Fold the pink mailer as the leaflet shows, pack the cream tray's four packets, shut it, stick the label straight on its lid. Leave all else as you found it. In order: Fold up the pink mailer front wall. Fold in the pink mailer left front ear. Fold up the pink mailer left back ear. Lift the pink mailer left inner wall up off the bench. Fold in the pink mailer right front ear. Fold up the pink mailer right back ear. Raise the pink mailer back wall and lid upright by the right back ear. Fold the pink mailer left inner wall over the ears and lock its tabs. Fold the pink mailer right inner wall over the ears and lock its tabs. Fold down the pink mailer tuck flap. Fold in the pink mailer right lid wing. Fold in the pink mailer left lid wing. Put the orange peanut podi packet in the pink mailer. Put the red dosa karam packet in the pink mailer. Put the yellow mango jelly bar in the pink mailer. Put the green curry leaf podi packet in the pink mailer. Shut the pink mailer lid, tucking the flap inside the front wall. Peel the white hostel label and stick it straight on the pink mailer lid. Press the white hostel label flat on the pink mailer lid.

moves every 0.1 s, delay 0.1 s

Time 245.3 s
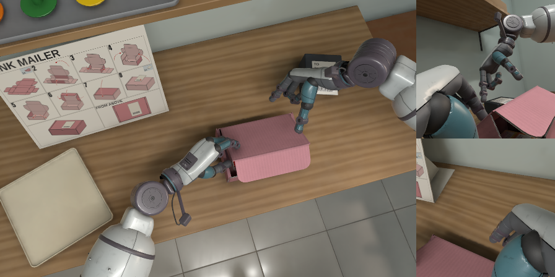C574 R557707332465574443465547581080t521490653i521626654m509554593e679659269 L521719303569569524466559426022t521471654i522412655m509446589e437697166

R475516500485508488500 Li500501500
R476517496489506491500e457498506 Lm500500501
R479516493493503494500e469499503
R484512492e484502501 Li500501500
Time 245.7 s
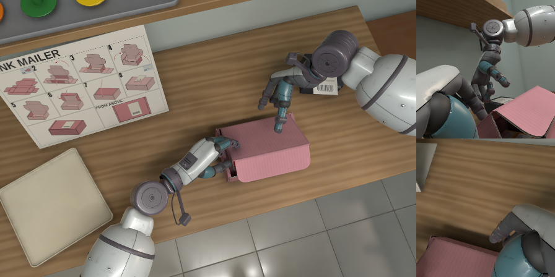C574 R547714331469566431481566572080t521490653i521626654m509554593e658658273 L521719303569569524466559426022t521471654i522412655m509446591e437696166

R488511491500501499500e494505501
R494505495 Li500501500m500500501
R498502498500500500500
hold
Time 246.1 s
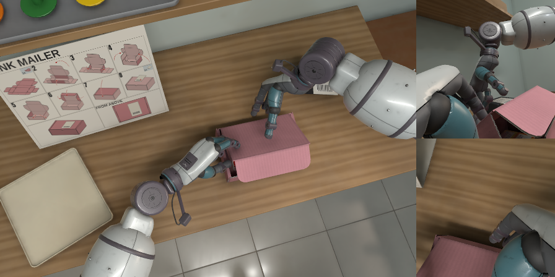C574 R543717329470566431483568572080t521490653i521626654m509554593e654659274 L521719303569569524466559426022t521471654i522411655m509446591e437697166

hold
R500506497
R500511495
R501512494
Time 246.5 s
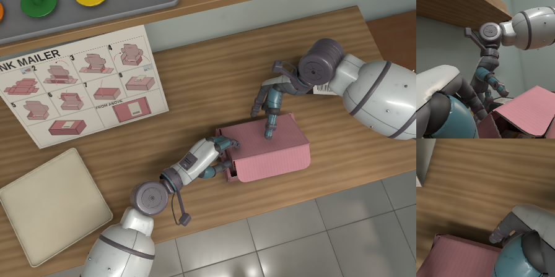C574 R543719328470566431483568572080t521490653i521626654m509554593e654660274 L521719303569569524466559426022t521471654i522411655m509446592e437697166

R501507495 L499499500
R501504497 L493491498501500501500
L484482494503500504500t500499499i500503499
R500500500 L477475486507501511500t501494499i501507499m500500499
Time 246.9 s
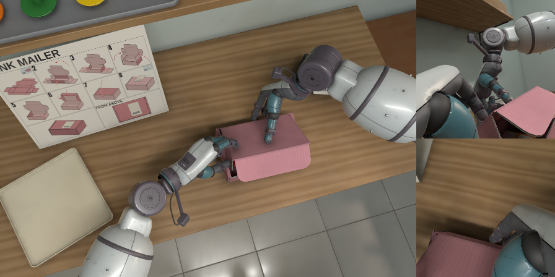C574 R543722326470566431483568572081t522489653i521626654m509554593e655662274 L519717303568569524466559427022t521471654i522412655m509446592e437696166

L475473477511502518500t501492499i501509499m500500496
L482477472513502522500t500500501i500499500m500500501
L492485469514502524500t500500501i500500501
L505493468515502525500t499498501i500502501e488471469
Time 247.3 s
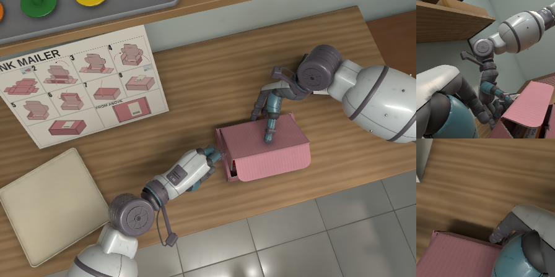C574 R543722326470565431483568571081t522489653i521626654m509554593e655662274 L509708294548580536448559438015t522466653i523417654m509446591e431686156

Rt499501500 L513497468515502524500t500495500i501508501
L519499470514502522500t500494500i501506500
L520502472513502521500
Rt499501500 L521503476512502520500t500493498i500506498m500500499
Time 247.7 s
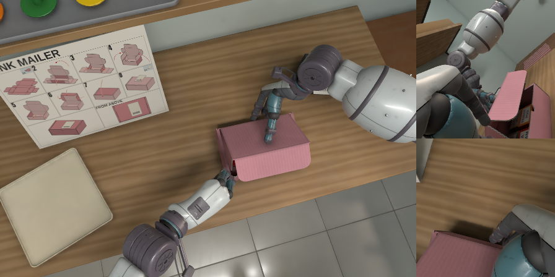C574 R543722326470565431483568571080t522490653i521626654m509554593e655662274 L514706281521582553428550452007t522462654i524423655m509446592e427675144

L523503481510502518500t500498500i500503500m500499501
L525503485510502517500t500498499i500502499m500499500e501506503
Rt499502500 L531504489511501518500t501495499i501504499m500500498e505523514
L538505494512501520500t500501500i500499500m500500501e507532525
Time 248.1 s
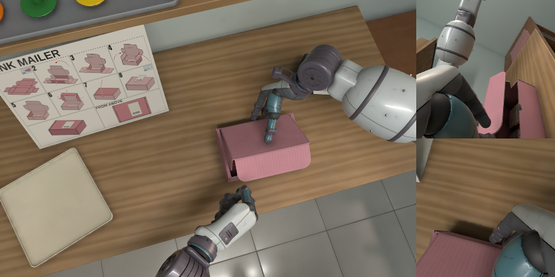C574 R543722326470565431483568571081t522489652i521626654m509554593e655662274 L523708274502575566415536461002t522458653i524426654m509445592e426673141

Rt499504500 L544504500513501520500t500498500i500502500m500501500
Rt500506501 L551504506512501519500t500495499i501505499m500500497
L553505512510501515500t500491497i501509497m500501496
Rt500506501 L546504517505501508500t499503501i499496501m500500501
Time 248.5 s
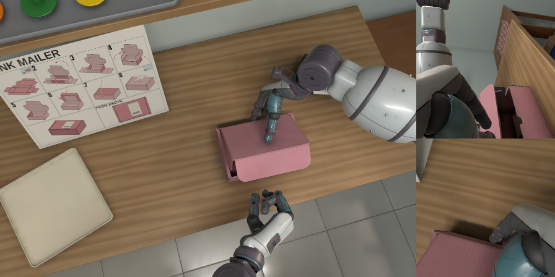C574 R543722326470565431483568571078t522492652i521626654m509554593e655662274 L542709274484561578407518467000t522454652i525431653m509446590e431686157

L533502516502500503500i499493502e519511541
Rt499504501 L516501509
Rt499504502
hold
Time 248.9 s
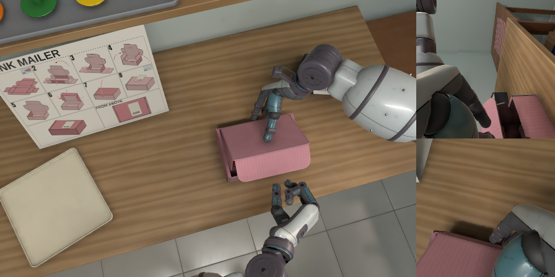C574 R543722326470565430483568571075t522495653i521626654m509554593e655662274 L554710280481557580407514467002t521458653i524426655m509446592e440692175

Rt499500500
Rt500499499
hold
hold
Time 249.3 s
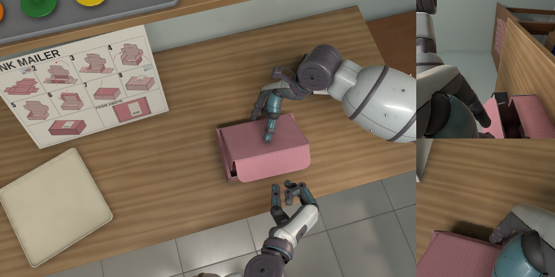C574 R543722326470565431483568571075t521495654i521626654m509554593e655662274 L553710280481557580406514468002t521458653i524426655m509446592e440692174

L499500500
hold
Rt501500500
hold
L500500501
L497502512
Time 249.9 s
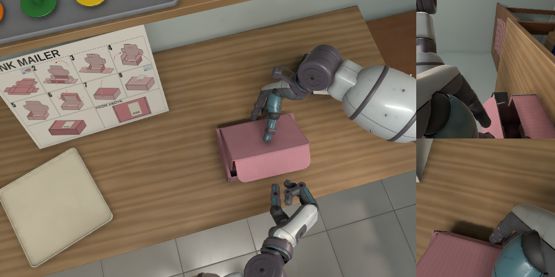C574 R543722326470565431483568571075t522495653i521626654m509554593e655662274 L553710280481557580406514468002t521458653i524426655m509446592e439692174

R500501501 L493504525
L493511526
L496518517
L498519511
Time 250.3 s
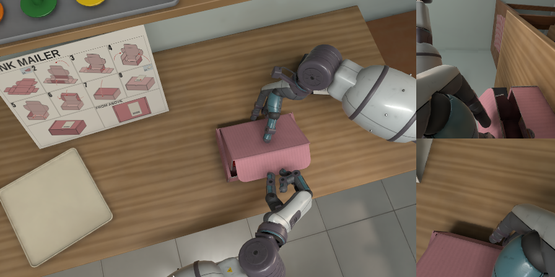C574 R543722327470565431483568571076t523494653i521626654m509554593e655662274 L551713288481558580406514468002t521458653i524426655m509446592e441693176

Rt499501500 L497515511t501500500
L497511513
Rt499499500 L497509514
Rt499499501 L497505513
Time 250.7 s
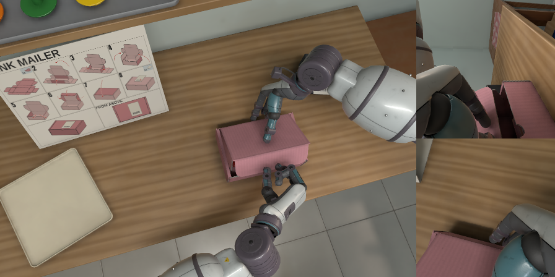C574 R543722326470566431483568572075t523495653i521626654m509554593e655662274 L550719293481557580406514468002t521458653i524426655m509446592e442696177

Rt499499500 L497504512
R500501498503500501500t499499499 L498506507
R500503496507500502500t499500499 L499510501
R501504495510500502500t499502500 L500512497i499498501
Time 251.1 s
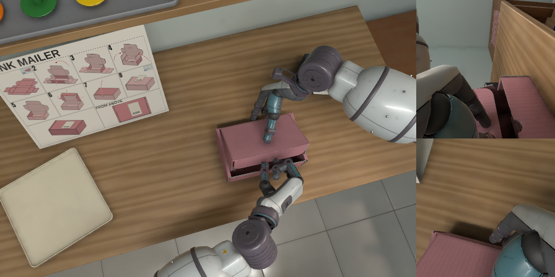C574 R543722326469567433483566573077t522493653i521626654m509554593e656662274 L549721297482557580406514468002t521458653i524426655m509446592e443697179

R501504495510500502500 L501513496e500505497
R501504495509500502500 L501511497e499504497
R501504496508500502500 L501509498
R501503497506500502500 L500506499
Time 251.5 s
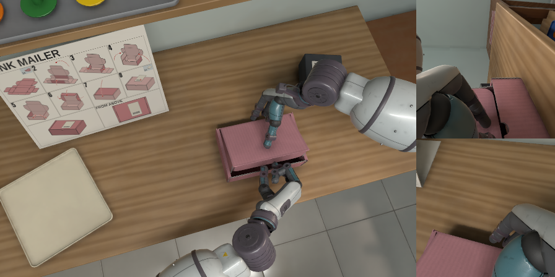C574 R544724325468575442481555581076t522494653i521626654m509554593e663660273 L550726295481557580406514468002t521458653i524426655m509446592e443700177

hold
R500502499501500500500 Li499498500
hold
hold
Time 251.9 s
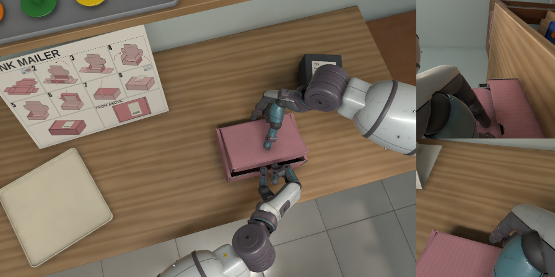C574 R544724324467576444481552583076t523494653i521626654m509554593e666660272 L550728294481557580406514468002t522458653i524426655m509446592e443701177

R500502499503500501500e503497500
R500503498505500501500e506495499 L500499500i499498501
R500503497506500501500 L502493495
R500504497506500501500t498502500 L503486488
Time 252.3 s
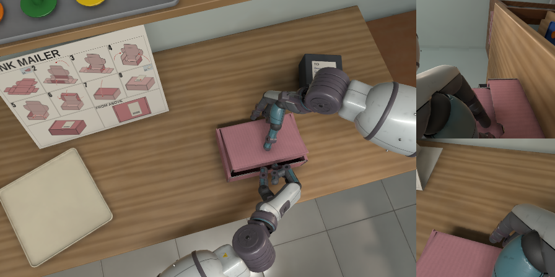C574 R544724324466578447480549585076t522494653i521626654m509554593e667659272 L550727294481558580406514468002t522458653i524426655m509446592e443701176

R500503498504500501500 L502475491
R500502498503500501500 L500465499499500500500
L490471511492500498500i500501499
L479485519483500496500
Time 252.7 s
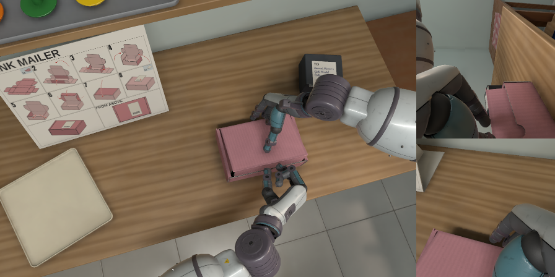C574 R544725323465580451480544587075t522495653i521626654m509554593e669659272 L550716292482559579406514468003t522458653i523424656m509446592e442696177

Rt499501500 L471493525478500495500
L470494525477500495500
L480495516484500496500
L493498506e501488504
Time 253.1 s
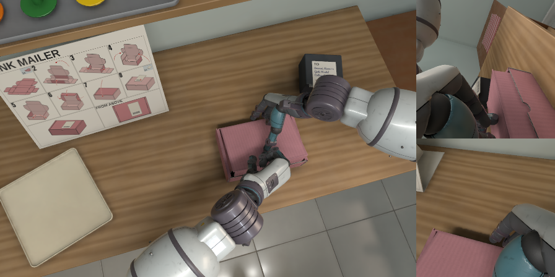C574 R544725323465580451480544587076t522494653i521626654m509554593e670658271 L539714301486580558407510464002t522458653i524425655m509446592e441679182

hold
R500500500
Rt499502501
hold
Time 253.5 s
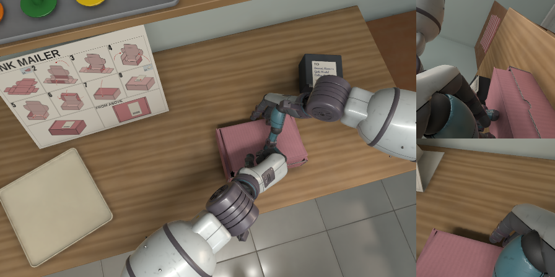C574 R544725323465580451480544587075t522495653i521626654m509554593e669658271 L538714301487582556407510464002t522458653i524425655m509446592e441675183

hold
L502508498
Rt500501500 L503516496500499499500
L502519495
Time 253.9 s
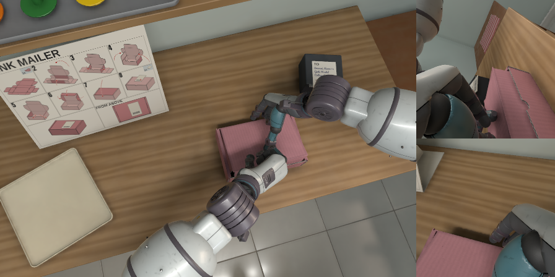C574 R544725323465580451480544587075t522495654i521626654m509554593e669658271 L539716301487582556407510464002t522458653i524425655m509446592e441676183

R502497502t499503501i500498500 L501516496
R511478509t499504500i500495501 L501514496
R522457516t500507500i500492501e513481496 L501515496
R532447516t500508499i500491500 L501515497
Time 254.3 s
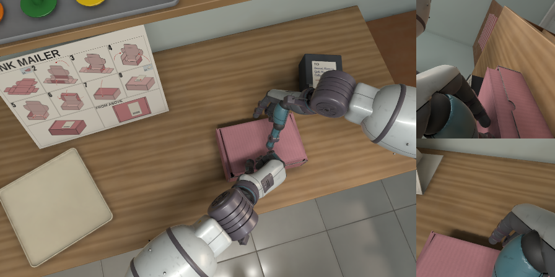C574 R547719326465580452479544587070t521499654i521622655m509554593e671657271 L539723299487582556408510463002t521458653i524425655m509446592e441680182

R534451510t500508499i500490500 L501514497t501501500
R523469505t500509500i500490500 L501512499
Rt500510500i500490500 L500510499t502501500
Rt500511500i500489500 L499506501
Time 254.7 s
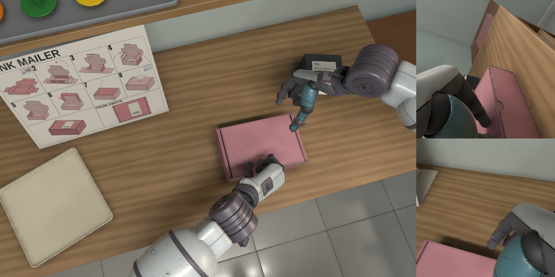C574 R558703329465580452479543588053t521509653i521609655m509554593e679650268 L540728298487582556408510463003t520458653i524425655m509446592e441683181

Rt500509500i500489500
Rt500509500i500489500 Lt502501500
Rt500509500i501489500
Rt500509500i501489500
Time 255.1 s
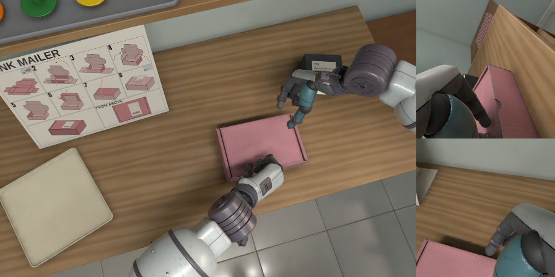C574 R558703329465580452479544588034t521521653i521595655m509554593e679650268 L539729298487582556408510463002t522458653i524425655m509446592e441684181

Rt500509500i501489500 Lt501501501
Rt500510500i501489500
R500500500t500510500i501489500
Rt500511500i501494500
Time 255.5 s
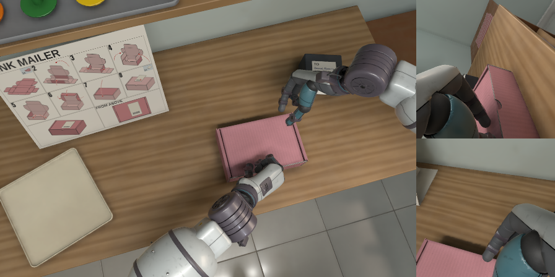C574 R558703329465580452479544587016t521532654i523582655m509554593e679650268 L540729298487582556408510463002t522458653i524425655m509446592e441684181

Rt500504500i501494500 Lt500501500
Rt500504500
R501500501501500500500t500500499i500498499 L500499500
R510500503508503497500t500499499i500501499 L497482502498501500500e500484504
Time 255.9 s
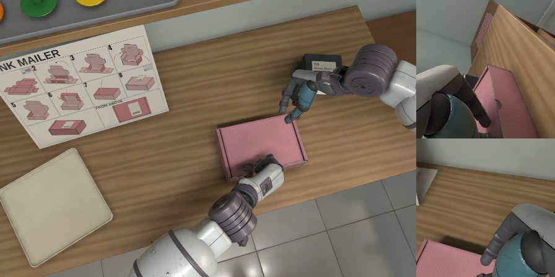C574 R558703329465580452479544588005t521539654i524575655m509554593e679650268 L540729298487582556408510463002t522458653i524425655m509446592e441684181

R521501504517508494500t500496500i499505500 L494459507495501500500t499502500i500499500
R528499504523510492500t500494500i499508500e527476487 L486451516488502500500t499505500i499495500e508475519
R529501504524510492500t500494500i499507500e524478487 L479460525480504500500t499508500i499492500e517483531
R527502506523510492500t500496500 L472473533475506500500i499493500
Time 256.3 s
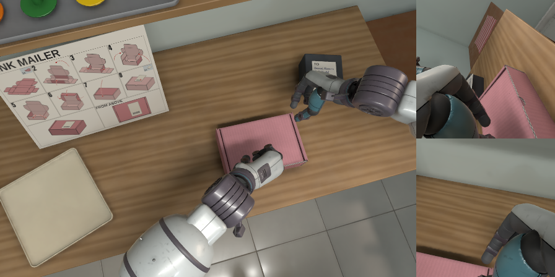C574 R567704332469592477493522597012t521535653i523580654m509554593e687644265 L535714302488588546407506464007t521462653i523423655m509446592e442676184

R526505507523510491500 L469484537473507500500t500504500
R525504506522510491500 L471491536474506500500
R523502504520509492500 L475493531476505500500
R523502504520508493500e506498497 L479493525480504500500
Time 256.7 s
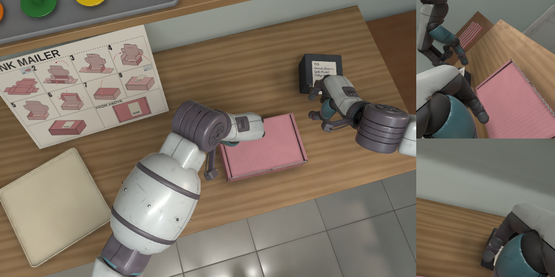C574 R578706336480597512508490599016t521532653i523583654m509554593e694639261 L523708315492599512404495474015t521467653i523417655m509446592e455670202

R524504504521509492500 L488497515488502500500
R525505504523510492500 L495500506
R526506505524511491500 L498501500
R523505505522510492500e492507505
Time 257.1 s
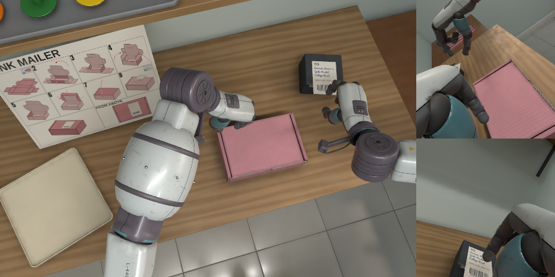C574 R590707339494590543518459589016t521532653i523583654m509554593e696640260 L519706320492600498403492478015t521467653i523417655m509446592e466667214

R514504503513506495500
hold
hold
R500500500500501499500
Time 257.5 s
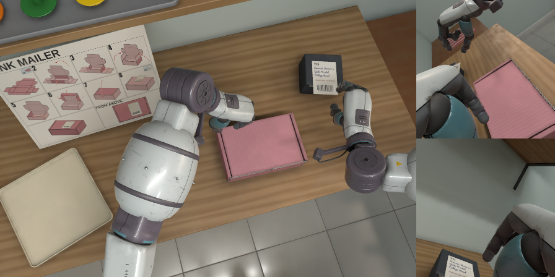C574 R595708341502582557521444580016t521532653i523583654m509554593e694642261 L519706320492600498403492477015t521467653i523417655m509446592e466667214

hold
hold
R501522505510500499500
R501542509520499499500e484532513
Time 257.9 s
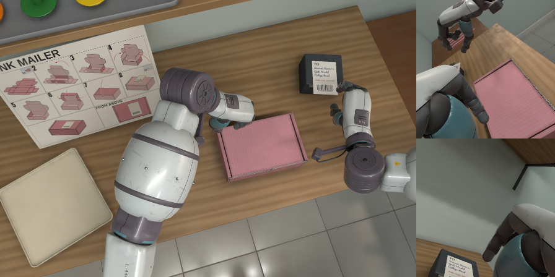C574 R595707341503581558522442579016t521532653i523583654m509554593e694642262 L519706320492600498403492477015t521467653i523417655m509446592e466667214

R500551514523499499500e482543513
R499542517520499500500e485549510
R501529517513499500500e490537506
R501517516507499499500e495521503
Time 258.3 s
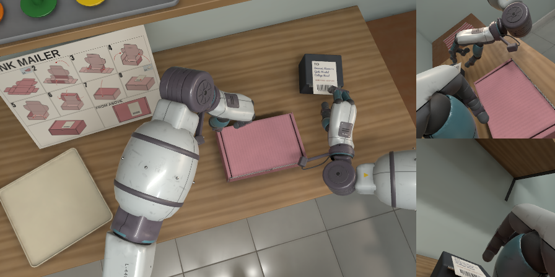C574 R596726348504561579520422560016t521532653i523583654m509554593e687658266 L519707320492600498403492477015t521467653i523417655m509446592e466666214

R500502516504500500500e494507502
R501503512t500502500
R501502508t500505500i500497500
R500502503t500505500
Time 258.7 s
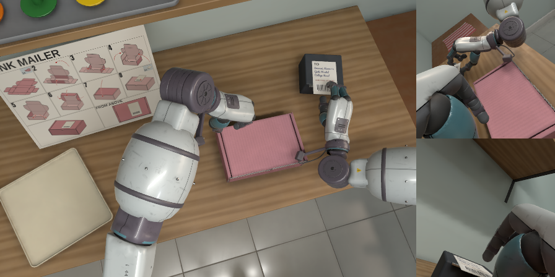C574 R596727355504557582520419556015t521533653i523583654m509554593e685664267 L519706320492600498403492477015t521467653i523417655m509446592e466667214

Rt500504500
Rt500504500i500497500
Rt500504500
Rt500504500i500497500
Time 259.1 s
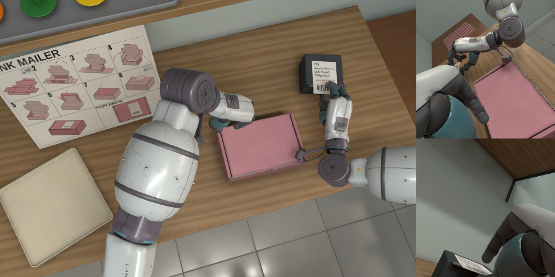C574 R596728355504558582520419556008t521539653i523580654m509554593e685664267 L519706320492600498403492477015t521467653i523417655m509446592e466667214

Rt500504500i500497500
Rt500504500i500497500
Rt500504500i500497500
Rt500504500i501497500
